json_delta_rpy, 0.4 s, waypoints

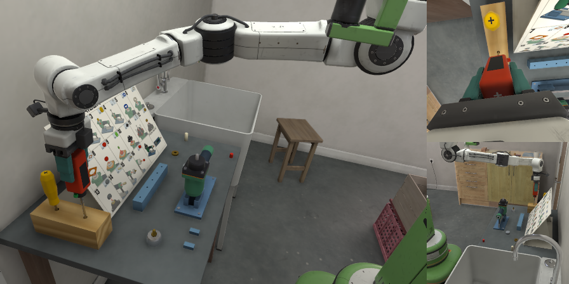R 933 319 230, 3 1 -100, 12 -99 -1, 46. Base. Camera 515 729 657, 19 -83 -52, -95 -29 11

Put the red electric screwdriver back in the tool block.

{"arm": {"position": {"x": -1.3, "y": 0.4, "z": -11.0}, "rotation": {"roll": -0.1, "pitch": 0.5, "yaw": 0.0}, "grip": 0.32}, "base": {"forward": -0.1, "left": 0.0, "turn_left": 0.0}}
